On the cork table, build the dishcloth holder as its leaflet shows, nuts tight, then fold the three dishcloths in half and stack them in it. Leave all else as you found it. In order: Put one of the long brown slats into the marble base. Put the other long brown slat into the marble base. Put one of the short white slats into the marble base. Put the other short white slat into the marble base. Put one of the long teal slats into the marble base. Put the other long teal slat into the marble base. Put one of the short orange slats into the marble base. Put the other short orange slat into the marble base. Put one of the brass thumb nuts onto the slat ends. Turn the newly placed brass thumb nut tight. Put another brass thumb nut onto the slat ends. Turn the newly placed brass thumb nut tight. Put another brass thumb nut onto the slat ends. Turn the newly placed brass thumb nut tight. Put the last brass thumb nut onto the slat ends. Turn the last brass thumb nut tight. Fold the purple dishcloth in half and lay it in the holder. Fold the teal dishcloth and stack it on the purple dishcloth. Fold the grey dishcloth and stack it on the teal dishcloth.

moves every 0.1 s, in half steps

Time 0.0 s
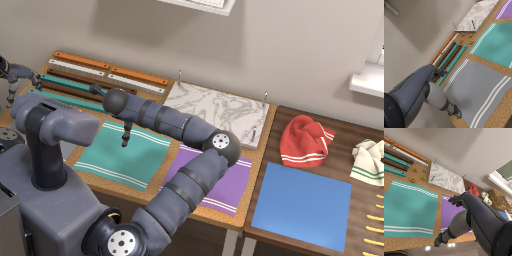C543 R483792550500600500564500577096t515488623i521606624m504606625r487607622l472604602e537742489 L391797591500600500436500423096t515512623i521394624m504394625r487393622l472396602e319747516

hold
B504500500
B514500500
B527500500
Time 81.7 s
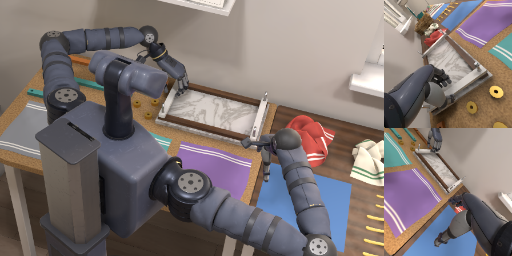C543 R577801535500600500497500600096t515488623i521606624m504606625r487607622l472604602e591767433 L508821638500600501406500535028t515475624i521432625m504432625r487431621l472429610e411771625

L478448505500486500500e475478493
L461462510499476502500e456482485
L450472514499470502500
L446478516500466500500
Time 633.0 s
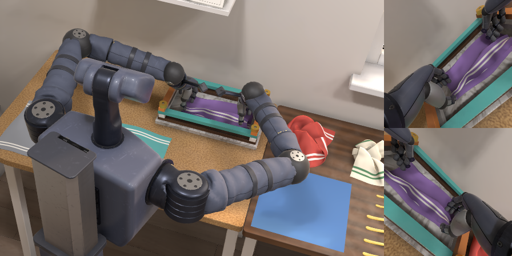C543 R569825611500600500512500599035t515522624i521572626m504572625r487572622l472574609e590778510 L522825626500600500454500411034t515478624i521429626m504428625r488429622l473426609e432761614

R500478500 L498480499
R500474500 L500476500
R500470500 L500470500
R500466500 L500464500e497476498
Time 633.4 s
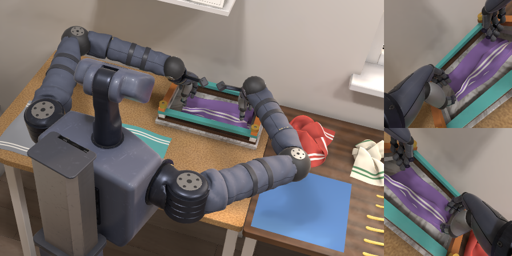C543 R569819611500600500512500599035t515522624i521572626m504572625r487572622l472574609e590775510 L522819626500600500454500411034t515478624i521429626m504428625r488429622l473426609e431758614

R500464500 L500464500
R498468499 L500468500
R500474500 L500474500
R500486500
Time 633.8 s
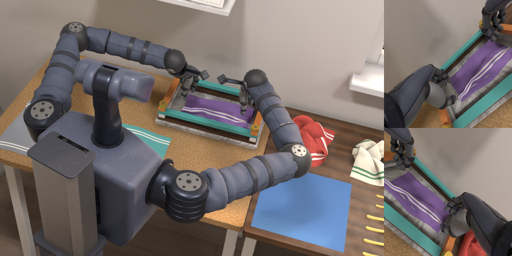C543 R569812611500600500512500599035t515522624i521572626m504572625r487572622l472574609e590772511 L522813626500600500454500411034t515478624i521429626m504428625r488429622l473426609e430754613

hold
L500500500
hold
Rt500506500i500494500m500494500r500495500l500495500 Lt500494500i500506500m500505500r500505500l500506500
R500502503t500510500m500490500 L500502503l500510500
R502506507t500507500i500494500m500495500r500495500l500495500 L503506505i500506500m500505500r500506500l500505500
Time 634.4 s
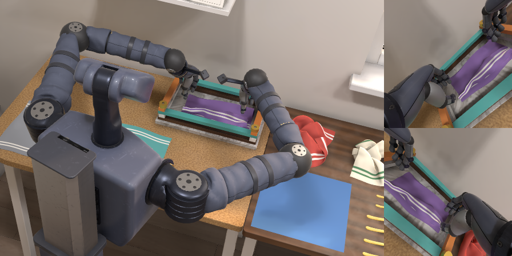C543 R569813612500600500512500599026t515526624i521567626m504567625r487568622l472570609e590772511 L522813626500600500454500411027t515474625i521433626m504432626r488432622l472431609e430754613

R501510511500498500500t500504500i500494500m500495500r500495500l500495500 L505508509t500495500i500506500m500506500r500506500l500505500
R502512514t500500499i500498500m500499500r500495500l500495500 L506510512500502500500t500496500m500505500
R503512515500498500500t501511497i500494498m500496499 L506514515t500499500i500502500m500501500
R502514517501496498500t500502500i500498500m500498500 L506516518500502500500t500489497i500507498m500503499
